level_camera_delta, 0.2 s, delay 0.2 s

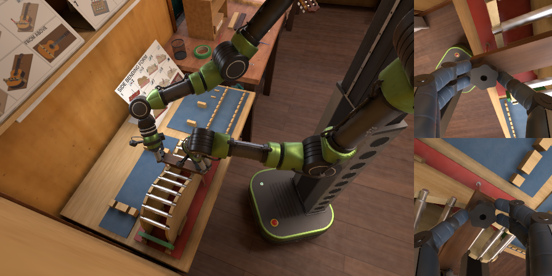R -279 828 497, -2 100 7, -25 -7 97, 34, tips 0 -28 145, 12 23 147, -12 24 147. L -113 829 432, 5 100 -5, -70 7 71, 34, tips 0 27 145, 12 -24 147, -12 -24 147. Base. Camera 1846, -8 83 56, 99 10 0

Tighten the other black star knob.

R500499498498482499478t500519494i500486496m500486496 L499499501501482502479t500481494i500513496m500514496 B500500500
